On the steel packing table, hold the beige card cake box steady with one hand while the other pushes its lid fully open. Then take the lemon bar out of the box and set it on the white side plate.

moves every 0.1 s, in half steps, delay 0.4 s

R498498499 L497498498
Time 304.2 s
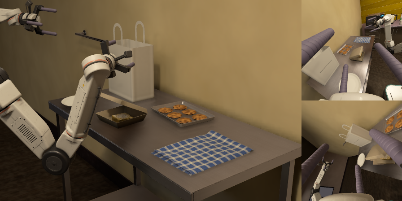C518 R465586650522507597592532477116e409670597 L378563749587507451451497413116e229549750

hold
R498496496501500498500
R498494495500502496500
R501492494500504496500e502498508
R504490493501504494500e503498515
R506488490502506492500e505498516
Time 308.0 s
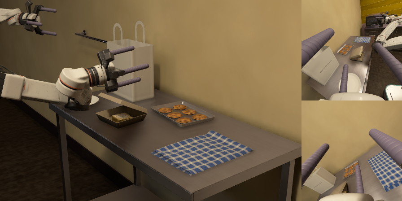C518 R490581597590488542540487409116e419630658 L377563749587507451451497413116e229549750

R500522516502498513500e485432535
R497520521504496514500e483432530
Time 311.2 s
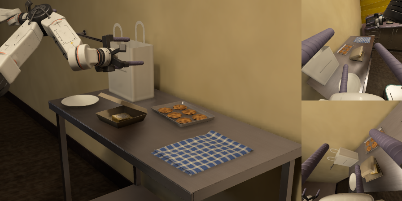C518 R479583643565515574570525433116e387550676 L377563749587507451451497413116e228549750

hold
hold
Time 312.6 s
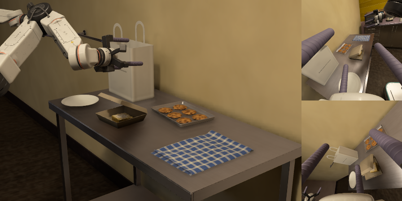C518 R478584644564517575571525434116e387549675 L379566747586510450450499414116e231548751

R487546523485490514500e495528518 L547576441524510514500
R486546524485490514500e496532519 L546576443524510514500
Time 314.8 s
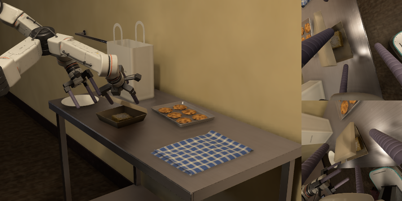C518 R470633670521570568579529445116e381574688 L429647692549579462418527449116e317540717

R496496500
L496496500
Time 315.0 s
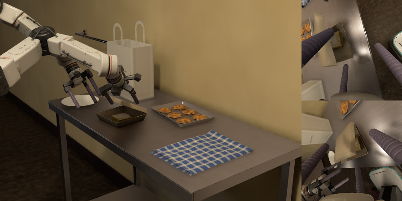C518 R470633670521570568579529445116e381574688 L429647692549579463418527449116e317540717

R497496501
hold
hold
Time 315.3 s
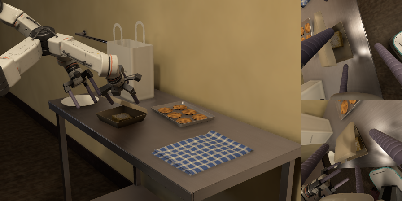C518 R470633670521570568579529445116e381574688 L430647692549579463418527449116e317540717

hold
Le499512518
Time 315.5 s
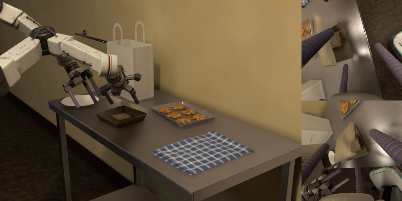C518 R470633670521570568579529445116e381574688 L429647692549579463418527449116e317540717

Le495518529
Le495520529
Le496520528
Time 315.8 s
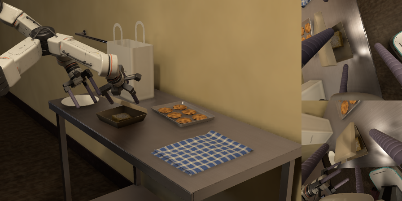C518 R470633670521570568579529445116e381574688 L429647692549579463418527449116e317540717

Le497520526
Le497520526
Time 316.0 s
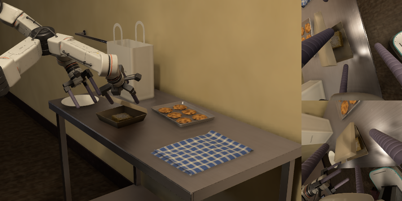C518 R470633670521570568579529445116e381574688 L429647692549579463418527449116e316540718

Le497520526
Le497522526
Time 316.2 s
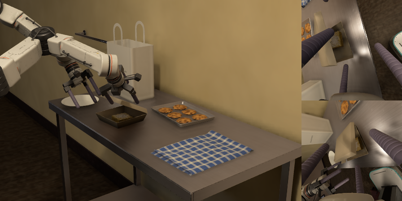C518 R470633670521570568579529445116e381574688 L429647692549579463418527449116e315542721

Le497524526
Le497524526
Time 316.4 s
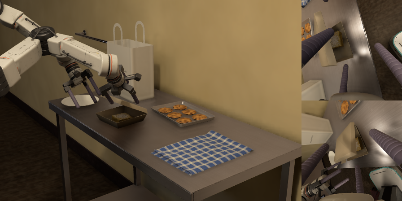C518 R470633670521570568579529445116e381574688 L429647692549579463418527449116e315544724

Le497524526
Le498524524
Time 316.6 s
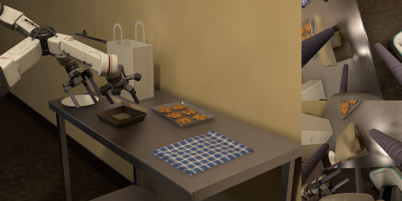C518 R470633670521570568579529445116e381574688 L429647692549579463418527450116e314545726

Le498526524
Le496526523
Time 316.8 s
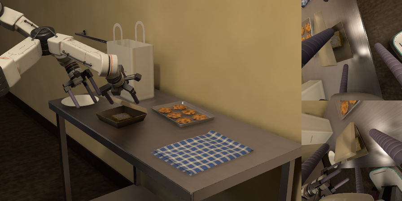C518 R470633670521570568579529445116e381574688 L429647692549579463418527449116e313547729

Re499490497
Re498468492
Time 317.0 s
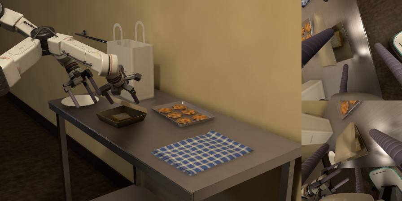C518 R470633670521570568579529445116e381574688 L429647692549579463418527449116e313549732

Re498456487
Re499456486
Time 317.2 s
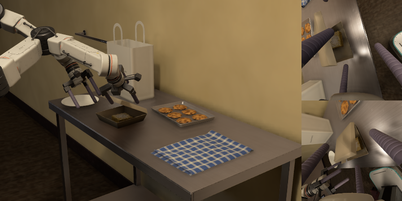C518 R470633670521570568579529445116e381574688 L429647692549579463418527449116e312551734

R497496498497500501500e498454483
Re499456481
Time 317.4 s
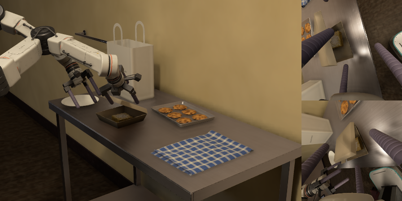C518 R470633670521570568579529445116e381572688 L429647692549579463418527449116e312552735

Re503458479
R497498498500500500500e504458477
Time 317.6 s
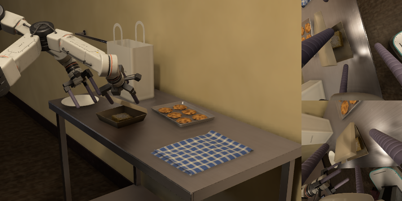C518 R470633670521570568579529445116e381567686 L429647692549579463418527449116e312552735

Re503458474
Re504458472
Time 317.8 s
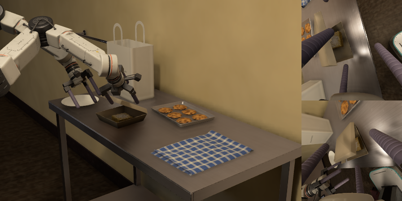C518 R470633670521571568579529445116e381561684 L429647692549579463418527449116e312552735

Re505458471
Re503458470
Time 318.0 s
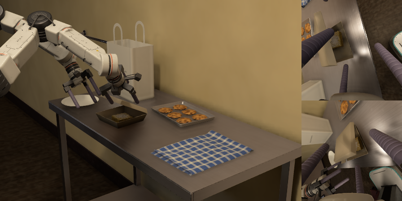C518 R470633670521571567579529445116e381556681 L429647692549579463418527449116e312552735

Re505460466
Re506460464
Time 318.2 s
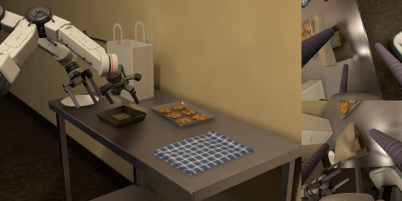C518 R470633670521571568579529445116e381551678 L429647692549579463418527449116e312553735

Re507462463
Re507464463
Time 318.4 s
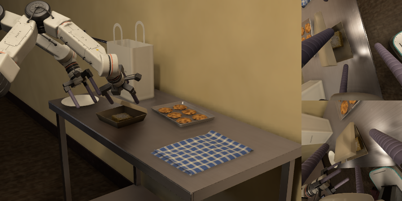C518 R470633670521571568579529445116e382546675 L429647692549579463418527449116e312552735

Re508466461
Re508466457
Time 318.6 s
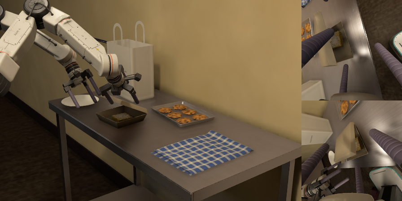C518 R470633670521571568579529445116e382541671 L429647692549579463418527449116e312552735

Re509468455
Re509470455
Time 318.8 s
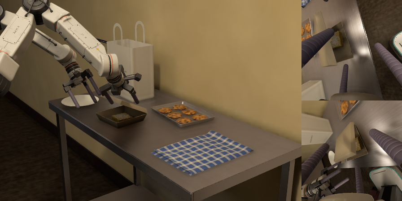C518 R470633670521571568579529445116e383536666 L429647692549579463418527449116e312552735

Re512472454
Re512476454
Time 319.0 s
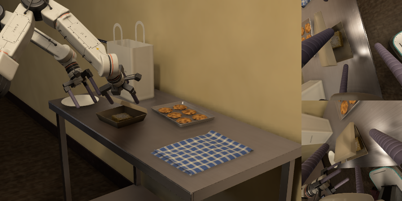C518 R470633670521571568579529445116e384532661 L429647692549579463418527449116e312552735

R500502504 L503508495
R502510513 L511522488
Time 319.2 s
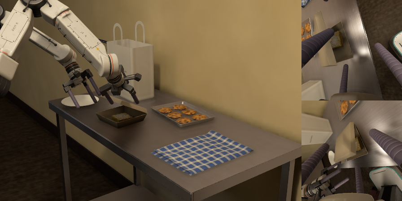C518 R470633670521571568579529445116e384528656 L429647692549579462418527449116e312553735

R505522524 L521538482
R506532531e522520517 L529550477
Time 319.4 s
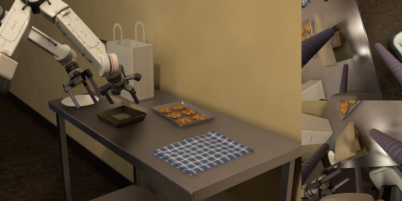C518 R470633670521571568579529445116e385524650 L429647692549579463418527449116e312552735

R508536534e528518507 L532554472500502500500e544552488
R509536533e529522510 L529550473e541556489
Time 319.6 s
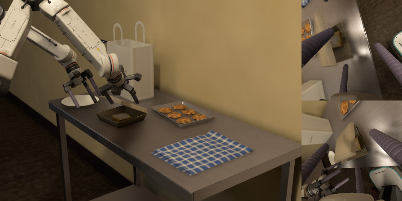C518 R470634670521571568579529445116e386522647 L430647692549579463418527449116e312553735

R507536532e524528518 L523540479e532546488
R505532532 L514528487e522532489
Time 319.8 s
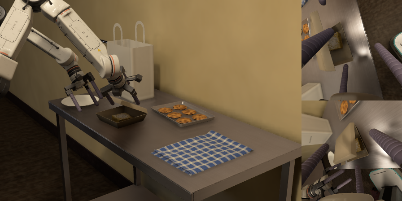C518 R471636673521571567579529445116e387524649 L432652690549579462418527450116e316556734

R503524527501502498500 L504520493e515522494
R502516517 L499512497e507516499
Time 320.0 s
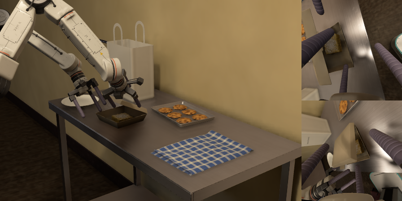C518 R472640677521571567579529445116e390526649 L436658687548579462417527450116e321561732

R500506509 L497508498e504514500
R499502502 Le503514502
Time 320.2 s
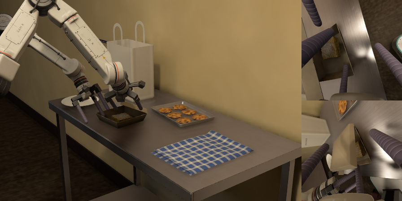C518 R474645680521571567579529445116e393528651 L439663684548579462417526450116e324566731

hold
hold
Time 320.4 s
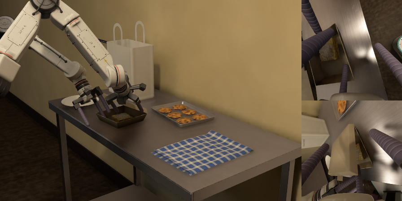C518 R474648683521571567579529445116e394531653 L440665684548579462417527450116e325568730

R502480504
R509462508500502500500
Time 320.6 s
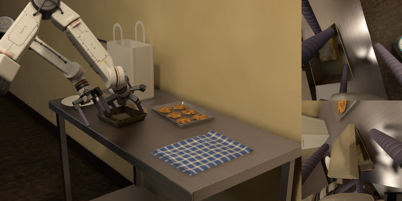C518 R474649685521571568578529445116e395532654 L441666684549579462418527450116e326568729

R517448514
R524440523500504500500
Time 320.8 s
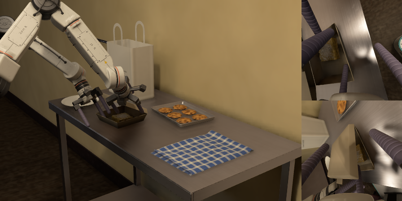C518 R475649685522571568578529445116e395532654 L441666684549579463418528450116e326567729

R537430532
R545430542501504498500
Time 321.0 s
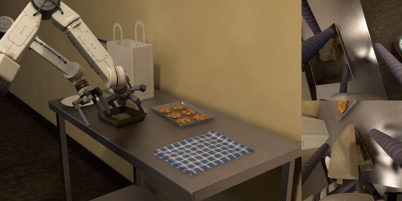C518 R475648685522570568578529445116e394531654 L441666684549579463418528450116e326567729

R554442551501506498500
R558454556500506500500
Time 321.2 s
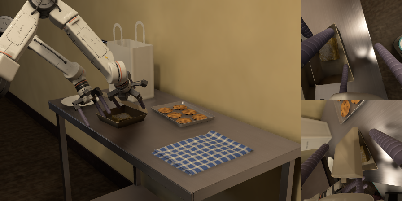C518 R477643686522571567578529444116e392530654 L441666684549579463418528450116e326567729

R564466561497506501500
R566480562495506502500
